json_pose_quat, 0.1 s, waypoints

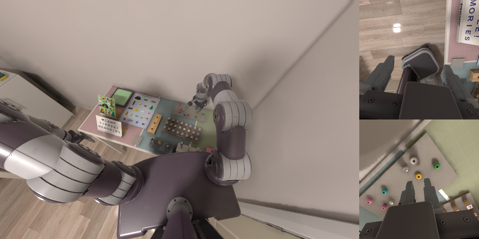R 522 -233 64, 0 -1 -100, -82 -57 0, 21. L 263 445 235, 0 1 -100, 74 -68 0, 94. Base. Camera 9 -9 857, 49 -8 -87, -15 -99 0
{"right": {"position": [0.522, -0.233, 0.064], "rotation": [0.002, 0.887, -0.461, 0.002], "gripper": 0.021}, "left": {"position": [0.263, 0.445, 0.235], "rotation": [0.002, -0.916, -0.402, -0.003], "gripper": 0.094}, "base": [0.000, 0.000, 0.000]}

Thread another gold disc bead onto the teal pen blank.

{"right": {"position": [0.522, -0.232, 0.054], "rotation": [0.001, 0.887, -0.461, 0.005]}, "left": {"position": [0.263, 0.445, 0.234]}, "base": [0.000, 0.000, 0.001]}
